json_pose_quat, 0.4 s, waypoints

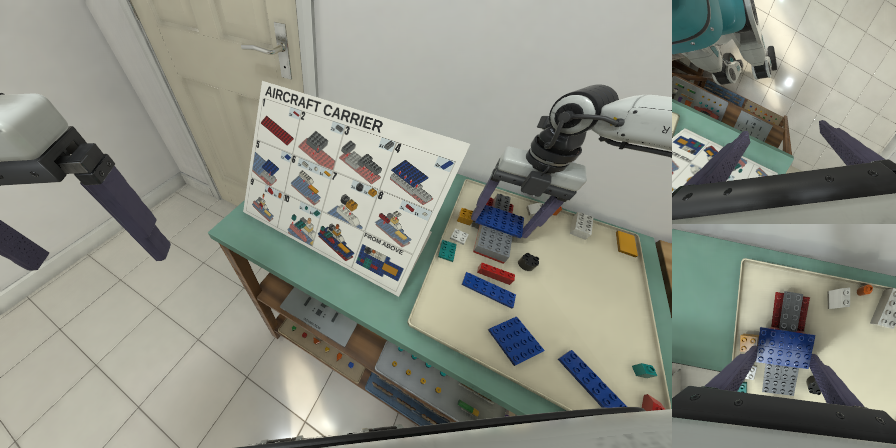R 495 -409 42, 0 -1 -100, -55 -83 0, 95. L 339 251 244, 0 0 -100, 0 100 0, 128. Base. Camera 146 -7 497, 64 -6 -77, -9 -100 0
{"right": {"position": [0.495, -0.409, 0.042], "rotation": [0.003, 0.957, -0.289, 0.001], "gripper": 0.095}, "left": {"position": [0.339, 0.251, 0.244], "rotation": [0.001, -0.001, 1.000, 0.000], "gripper": 0.128}, "base": [0.000, 0.000, 0.000]}

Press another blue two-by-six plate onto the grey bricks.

{"right": {"position": [0.495, -0.409, 0.040], "rotation": [0.000, 0.958, -0.288, 0.000], "gripper": 0.108}, "left": {"position": [0.339, 0.250, 0.244]}}
